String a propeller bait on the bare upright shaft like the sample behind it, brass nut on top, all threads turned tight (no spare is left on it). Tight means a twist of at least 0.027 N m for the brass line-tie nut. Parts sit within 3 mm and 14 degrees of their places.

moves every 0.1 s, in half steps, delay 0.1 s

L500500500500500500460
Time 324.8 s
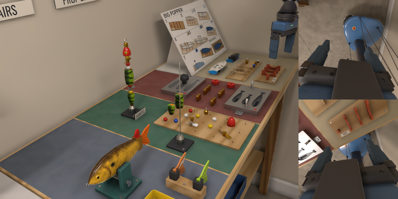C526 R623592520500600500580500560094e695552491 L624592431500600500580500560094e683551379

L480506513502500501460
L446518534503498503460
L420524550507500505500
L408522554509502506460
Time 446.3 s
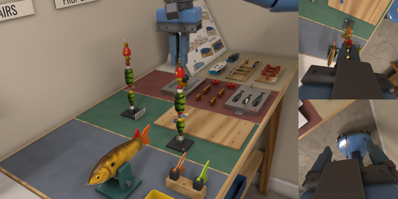C526 R642592494500600500580500560094e714552465 L516559418500600500581499441012e591517400

L500498500500610500500
L500498500500610500500
L500498500500604500510
L503498499500566500508
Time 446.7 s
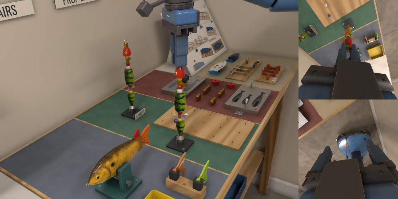C526 R642592494500600500580500560094e714552465 L515558417500600499522499402013e591517400

L503498499502524501500
hold
L500500500500500500500
L500500500
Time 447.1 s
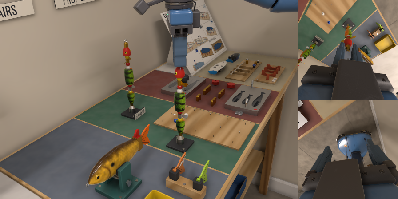C526 R642592494500600500580500560094e714552465 L515558417500600500502500400021e591517400

hold
hold
hold
hold
L500482500502500507539
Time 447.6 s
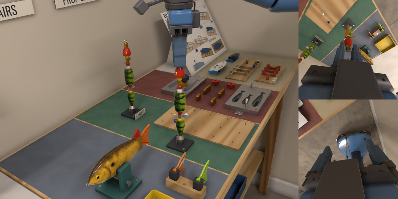C526 R642592494500600500580500560094e714552465 L515558417500600500502500400021e591517400

L498464499504500517500
L504450500507500526500
L517444496506500533500
L537450493507500537500
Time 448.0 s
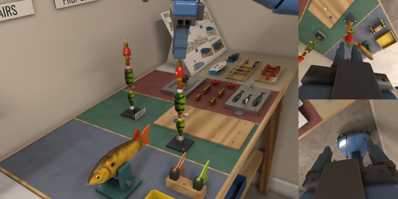C526 R642592494500600500580500560094e714552465 L516550417485599504502504400027e597526399

L554460489509500538500
L559474487509500538500
L555482487508500533500
L533492492505500519500
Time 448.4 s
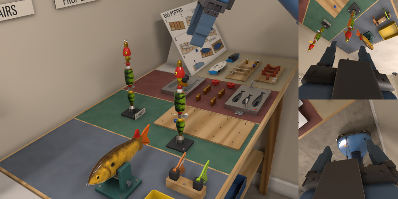C526 R642592494500600500580500560094e714552465 L525543415461591509500510400060e609539396

L510498497
hold
hold
hold
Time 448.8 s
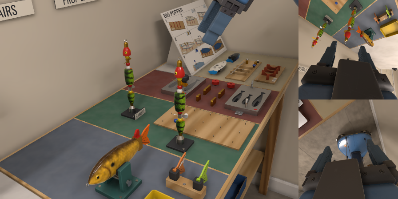C526 R642592494500600500580500560094e714552465 L530542414453587511499512401060e615544395

hold
hold
hold
hold
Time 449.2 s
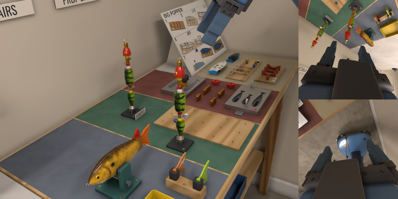C526 R642592494500600500580500560094e714552465 L529542414453588511499512401060e614544395

hold
hold
hold
hold
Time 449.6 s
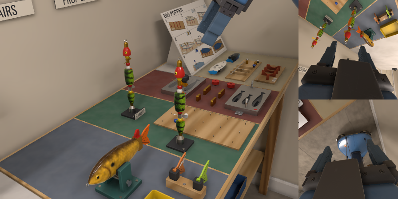C526 R642592494500600500580500560094e714552465 L529542414453588511499512401060e614544395

hold
hold
hold
hold
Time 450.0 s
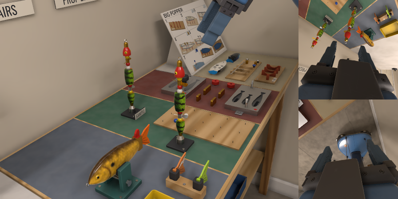C526 R642592494500600500580500560094e714552465 L529542414453588511499512401060e614544395

hold
hold
hold
hold
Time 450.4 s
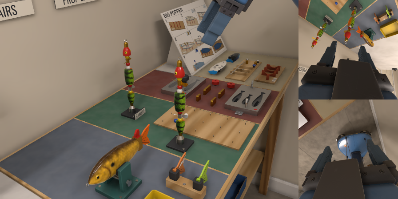C526 R642592494500600500580500560094e714552465 L529542414453588511499512401060e614544395

done
